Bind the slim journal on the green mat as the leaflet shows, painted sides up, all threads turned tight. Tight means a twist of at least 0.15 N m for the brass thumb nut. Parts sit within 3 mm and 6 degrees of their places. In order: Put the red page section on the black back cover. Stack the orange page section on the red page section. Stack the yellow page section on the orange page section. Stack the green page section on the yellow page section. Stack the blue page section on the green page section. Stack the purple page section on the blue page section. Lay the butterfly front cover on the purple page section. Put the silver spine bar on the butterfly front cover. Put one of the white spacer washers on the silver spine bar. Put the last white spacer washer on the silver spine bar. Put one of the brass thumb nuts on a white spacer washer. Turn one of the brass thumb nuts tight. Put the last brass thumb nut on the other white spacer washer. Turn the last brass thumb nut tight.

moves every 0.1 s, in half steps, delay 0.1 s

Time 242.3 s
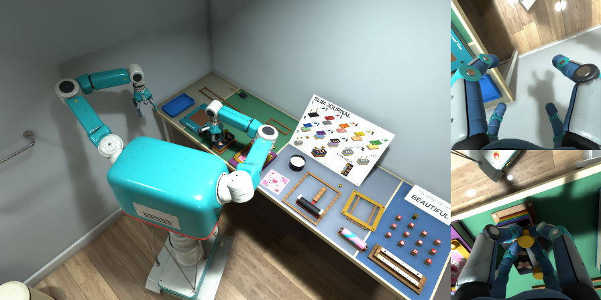C551 R490784500501600499549500587017t500485622i515500622m500516622r485500621e549737459 L400747523500600500466500406093t500553623i553500624m500447623r446500623e337691487

R502498498502620500500e500510498
R502498498500620500500t500516490i476500485m500476485r523500485
R502498498500620502500t500506497i491500496m500491496r509500496
R500498498502614502500t500499500i501500500m500501500r499500500
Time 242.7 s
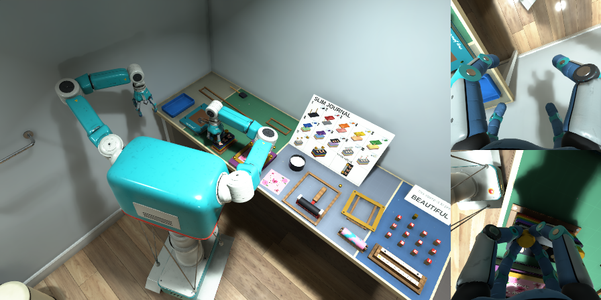C551 R490784500500600499599500516017t500485622i515500622m500516622r485500622e548740458 L400747523500600500466500406093t500553623i553500624m500447623r446500623e337691487

R500500498500572500500t500498500i502500500m500502500r498500500
Rt500497500i503500500m500503500r497500500
R500498500500504500500t500497500i503500500m500504500r496500500
Rt500495500i505500500m500505500r495500500
